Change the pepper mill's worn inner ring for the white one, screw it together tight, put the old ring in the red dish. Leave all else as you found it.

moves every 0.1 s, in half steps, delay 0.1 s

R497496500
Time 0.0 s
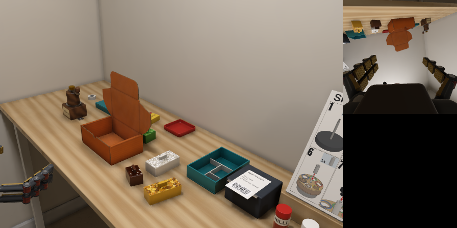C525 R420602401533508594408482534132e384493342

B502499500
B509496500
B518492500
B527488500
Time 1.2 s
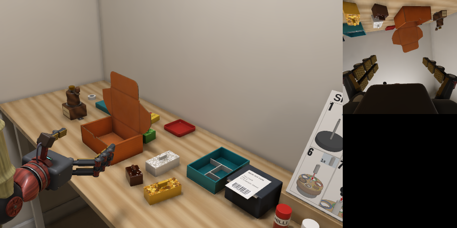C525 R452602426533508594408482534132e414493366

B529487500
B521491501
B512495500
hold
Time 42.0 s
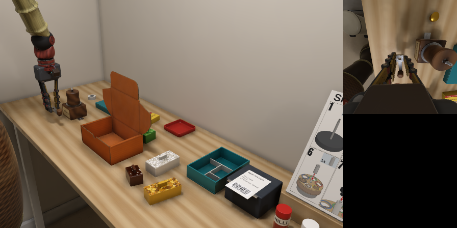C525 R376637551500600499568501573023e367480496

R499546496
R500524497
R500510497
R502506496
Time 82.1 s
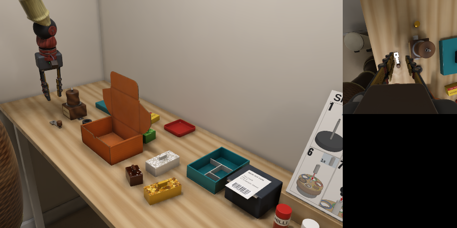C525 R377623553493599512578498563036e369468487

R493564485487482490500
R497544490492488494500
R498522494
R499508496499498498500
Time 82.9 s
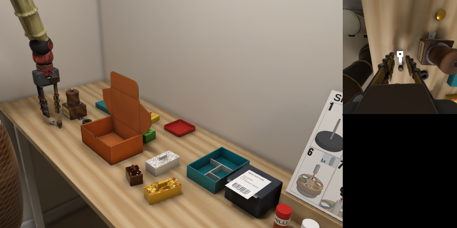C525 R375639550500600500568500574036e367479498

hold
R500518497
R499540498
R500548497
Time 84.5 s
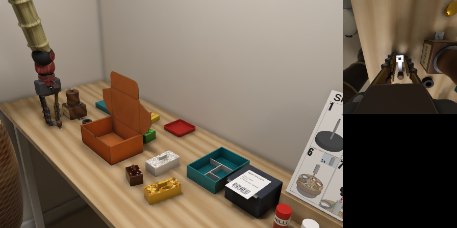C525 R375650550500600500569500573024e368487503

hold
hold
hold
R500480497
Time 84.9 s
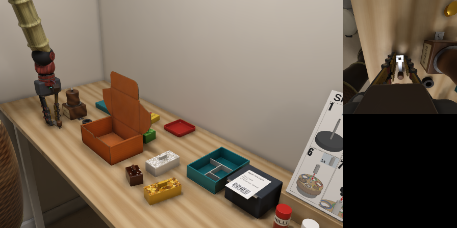C525 R375650550500600499569500573023e368487503

R502460499
R505430503
R509410508500502500500
R517398517500504500500
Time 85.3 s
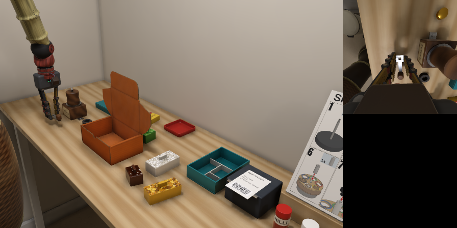C525 R376640551500600500569500573023e367482500

R523400525500506500500
R532406539498506501500
R539416551498506501500
R547430560
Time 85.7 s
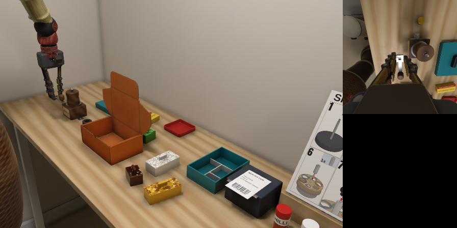C525 R381620557500600500571500570023e368471492

R551446562500504500500
R546474553
R535498539502502499500
R518510519
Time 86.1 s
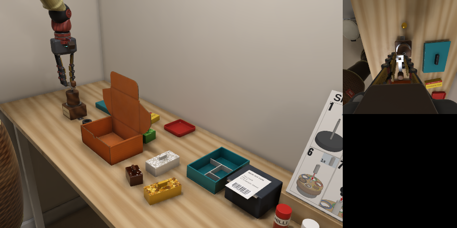C525 R390612570499600499573501568023e372472493

R507510505
R502506499
hold
hold
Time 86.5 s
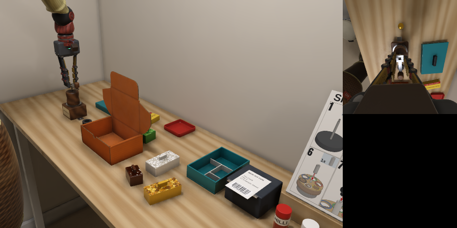C525 R392615572500600500573500568023e373474496

R500498497
hold
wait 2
R502498496
R503500495
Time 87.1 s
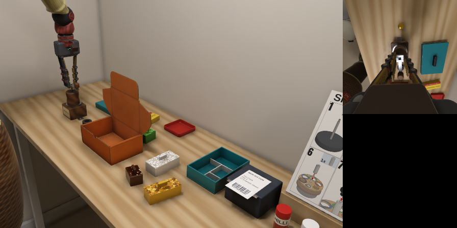C525 R392615572500600500573500568023e373475496

R502502496
R502504496
R500508497
R500508497
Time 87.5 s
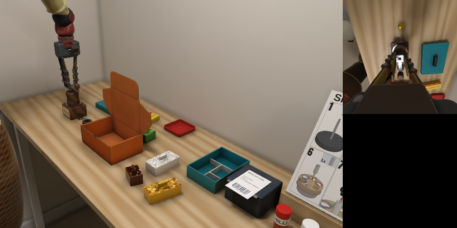C525 R392616572500600500573500568023e373475496

R500506497
R500504497
R500506497
R500506497
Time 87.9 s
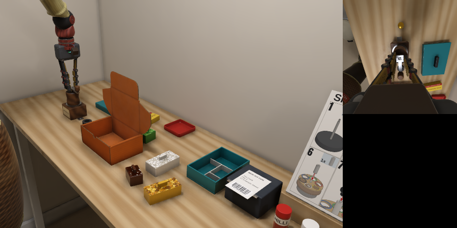C525 R392618572500600500573500568023e373477497

R502506496
R502506496
hold
R500500497
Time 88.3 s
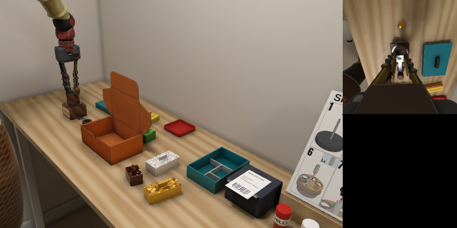C525 R392620572500600500573500568023e374478498

hold
hold
R500500497500502500511
R500498497
hold
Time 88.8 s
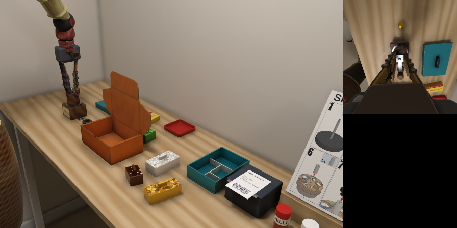C525 R392620572500600500574500568023e374478498

hold
hold
R500496497
hold
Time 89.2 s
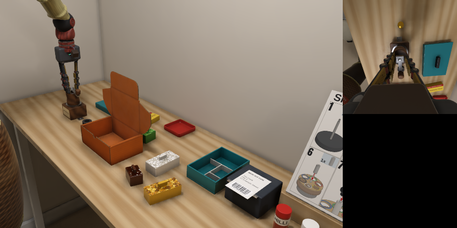C525 R392621572500600500574500567034e374478498

hold
hold
R500472497500498500504
R498452501500494500500
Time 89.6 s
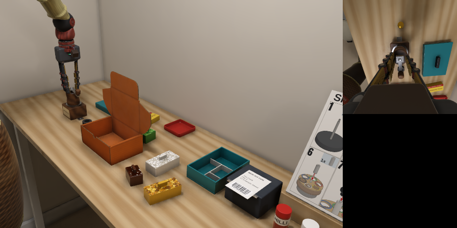C525 R392620572500600500574500567035e374478498

R489446515501482502500
R476462525500472500500
R469482538500466500500
R466502544500462500500
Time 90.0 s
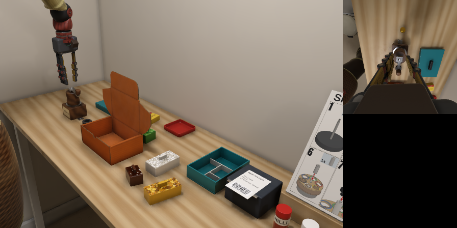C525 R388611576500600500563500578039e372474496

R469516538500460500500
R473520533500460500500
R476522528501462502500
R478526526501462502500
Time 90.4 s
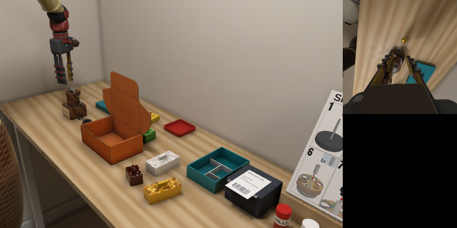C525 R382615585500600499538501592039e368480502

R479534522503462500500
R481536521503462500500
R484540518501462502500
R487542516501460502500
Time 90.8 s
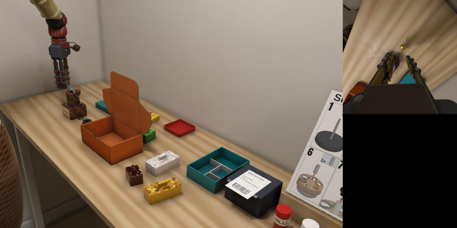C525 R377623590500600499511501599039e366487508

R489546512503460500500
R491548508503462500500
R494552505502464499500
R495552504502466499500
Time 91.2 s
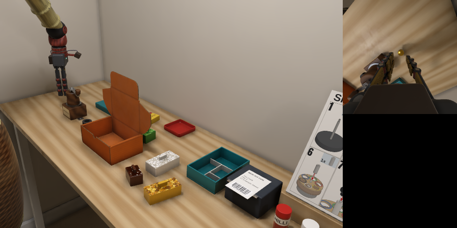C525 R375634593500600500483500598039e366495513

R497542500501476502500
R500524497501486502500
R502510496503492500500
hold
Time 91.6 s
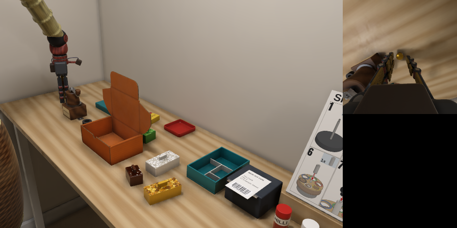C525 R374642594500600500467500594039e366501516

hold
R500496497500500500500
hold
hold
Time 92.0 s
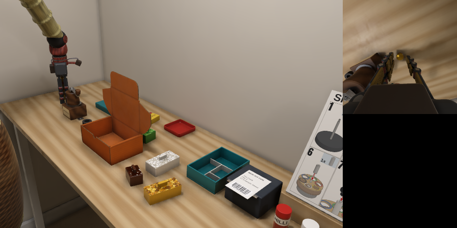C525 R374642594500600500466500594039e366501516

R502512499
R502526496
R502530496
R502520499
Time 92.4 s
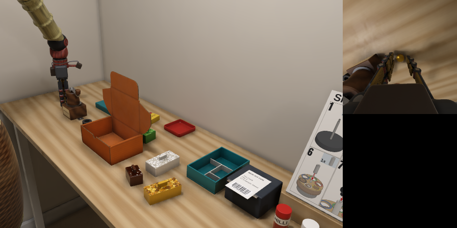C525 R374647593500600500466500594039e366504517

R500510497
R499504496
R500498497
hold
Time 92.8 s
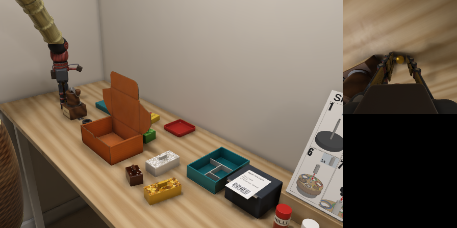C525 R374649594500600500466500594039e366506518

R502496499500500500462
hold
R500496497
hold
hold
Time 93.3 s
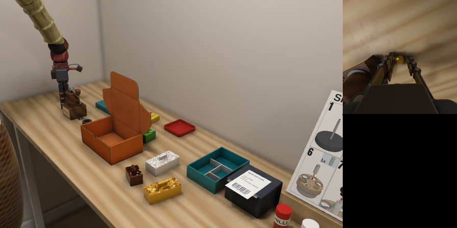C525 R375649594500600500466500594036e366507518

hold
hold
hold
hold
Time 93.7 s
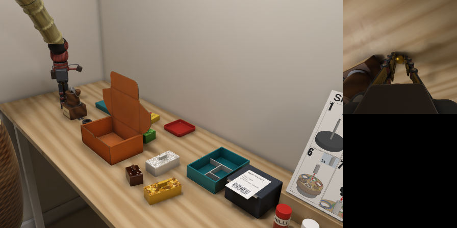C525 R374649594500600500466500594026e366507518

hold
hold
hold
R500480497500498500500
R502462496500494500500
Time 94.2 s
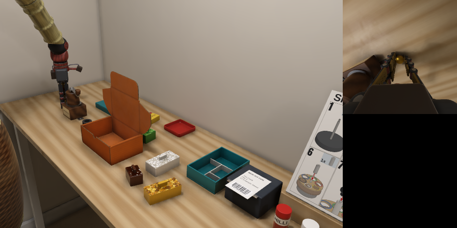C525 R374649594500600500466500594025e366507518

R505432493500484500500
R508414488500472500500
R513408484500466500500
R515418477498464501500
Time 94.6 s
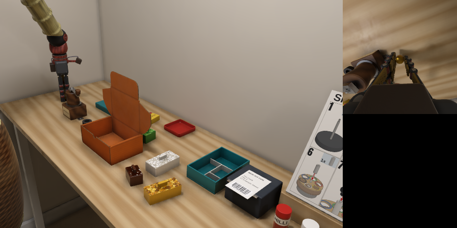C525 R375638593500600501455500590025e366498514

R518426472498464501500
R523430468500464500500
R529436463500466500500
R533442458500466500500
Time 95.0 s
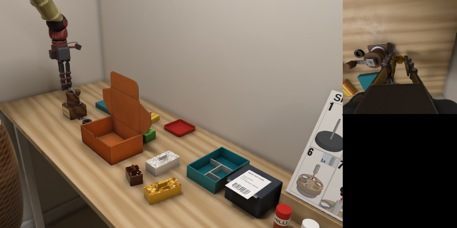C525 R379622588500600501434499575025e367486506

R538448448497464500500
R541456443497466500500
R541476446500472500500
R533496455500478500500
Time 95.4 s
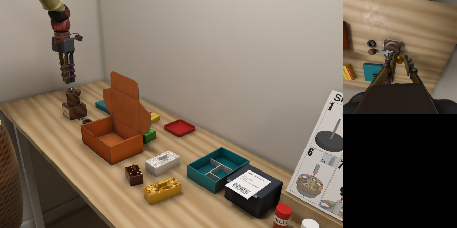C525 R387612578500600500417500556025e370476498

R520510471497486500500
R508510488499494498500
R503508497500498500500
R500502497
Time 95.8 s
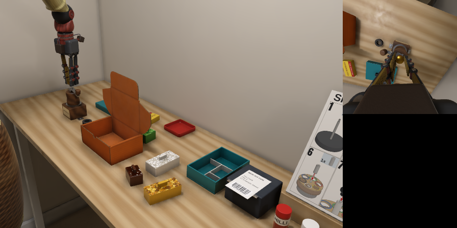C525 R392613572500600500411500546025e373474495

hold
hold
hold
hold
